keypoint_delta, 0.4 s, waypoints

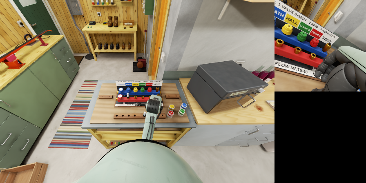R 116 669 425, 2 100 7, 35 -7 93, 28, tips 20 33 149, 31 80 150, 8 80 150, -13 49 79. Base. Head 7 49. Camera 1680, 0 75 66, 100 0 0

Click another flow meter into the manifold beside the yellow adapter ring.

R543514473498500495503500503t500500500i500501500m500500500r500500500 B500500500 E500500
